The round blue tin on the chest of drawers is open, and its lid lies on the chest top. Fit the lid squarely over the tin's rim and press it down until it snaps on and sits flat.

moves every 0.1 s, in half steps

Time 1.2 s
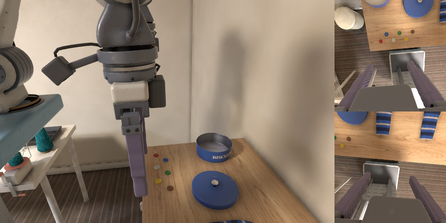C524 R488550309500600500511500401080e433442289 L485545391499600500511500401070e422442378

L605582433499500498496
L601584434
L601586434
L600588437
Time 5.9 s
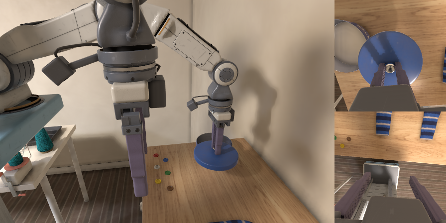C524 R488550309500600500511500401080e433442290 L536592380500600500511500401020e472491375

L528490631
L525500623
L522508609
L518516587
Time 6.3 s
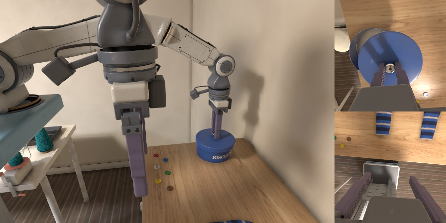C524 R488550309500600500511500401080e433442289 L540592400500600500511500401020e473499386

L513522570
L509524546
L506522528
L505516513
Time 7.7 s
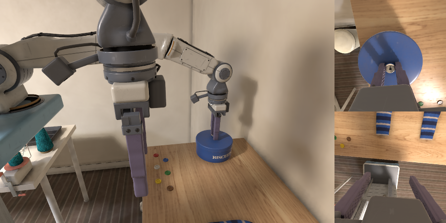C524 R488550309500600500511500401080e433442290 L541599408500600500511500401020e474511392

L500516500
L500516500
L500516500
L500516500
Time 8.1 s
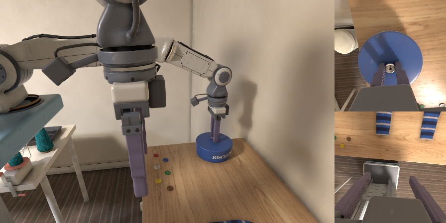C524 R488550309500600500511500401080e433442289 L541602408500600500511500401020e475513392

L500518500
L500522500
L500522500
hold
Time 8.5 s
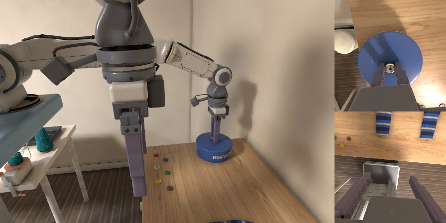C524 R488550309500600500511500401080e433442290 L542602408500600500511500401020e475514392

hold
L500512500
L498504501500500500520
L498502501
hold
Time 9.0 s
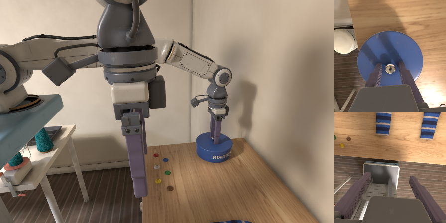C524 R488551309500600500511500401080e433443290 L541603408500600500511500401040e475513392

L499498498
L500494500500500500510
L502480499
L500460500500500500515
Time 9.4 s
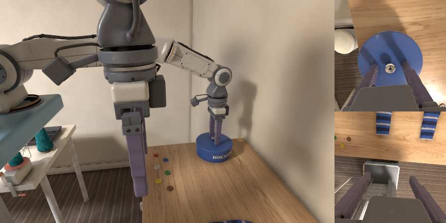C524 R488550309500600500511500401080e433442289 L541602408500600500511500401050e475513392

L500432500
L500412500500500500515
L500402500
L500406500
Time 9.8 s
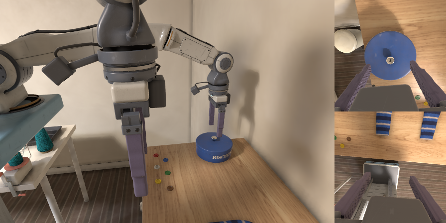C524 R488550309500600500511500401080e433442290 L542589408500600500511500401080e473504391

L500422500
L497440499
L497464499
hold
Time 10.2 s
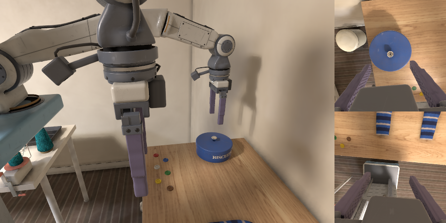C524 R488550309500600500511500401080e433442290 L541578408500600500511500401080e472497391

L500494500
hold
hold
hold
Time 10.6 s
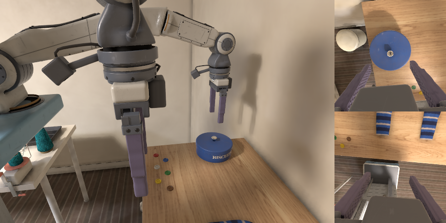C524 R488550309500600500511500401080e433442290 L541577408500600500511500401080e472497391

hold
hold
hold
hold
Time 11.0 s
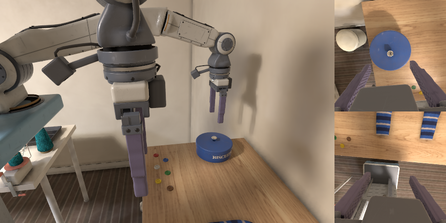C524 R488550309500600500511500401080e433442290 L541577408500600500511500401080e472497391

hold
hold
hold
hold
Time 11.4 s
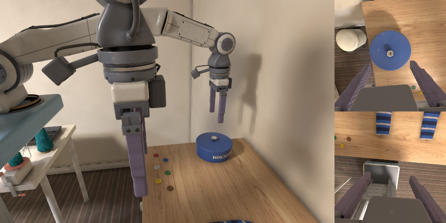C524 R488550309500600500511500401080e433442290 L541577408500600500511500401080e472497391

done
